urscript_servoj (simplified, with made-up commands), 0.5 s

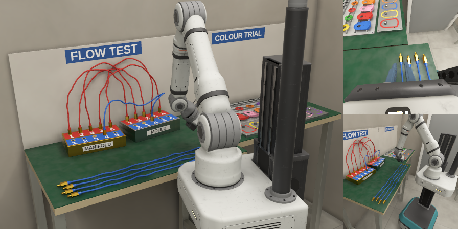R joints 87 35 128 -83 41 -26, -61 -443 865, -64 -18 -75, -27 96 1, 21. Torso joints 501. Base. Camera 451 1033 1532, -22 -91 -35, -97 24 -2
servoj([1.5182, 0.6143, 2.2338, -1.4464, 0.7105, -0.4567])
rq_move(207)
set_torso([0.501])
set_base([0.000, 0.000, 0.0000])

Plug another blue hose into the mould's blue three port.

servoj([1.5654, 0.6536, 2.2148, -1.5139, 0.6955, -0.4272])
